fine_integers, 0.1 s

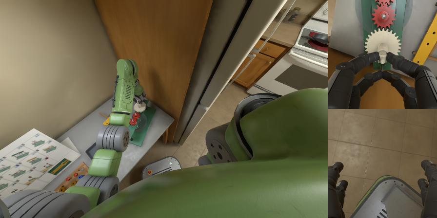R -171 -260 566, -40 -25 -88, -64 76 8, 126, tips 18 -74 147, 18 74 147, -18 74 147, -18 -74 147. L 536 -11 1070, 1 -1 -100, 61 79 0, 6, tips 18 11 146, 18 -11 147, -18 -5 146, -18 6 146. Base. Head -20 60. Camera 94 -24 1660, 47 -17 -87, -34 -94 0
-17121,-26028,56578,9390,-24830,1257,12610,1842,-7385,14667,1842,7368,14672,-1842,7368,14672,-1842,-7367,14672,53576,-1071,107030,10113,29607,-149,642,1819,1128,14589,1842,-1115,14674,-1842,-478,14556,-1842,572,14551,0,0,0,-3483,10482

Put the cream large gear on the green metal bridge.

-17137,-26022,56576,9393,-24838,1254,12610,1842,-7381,14668,1842,7362,14675,-1842,7362,14674,-1842,-7362,14675,53580,-1102,106066,10108,29602,-148,0,1820,-215,13990,1842,736,13839,-1842,1294,13583,-1842,-1164,13614,1,-22,-2,-3478,10477
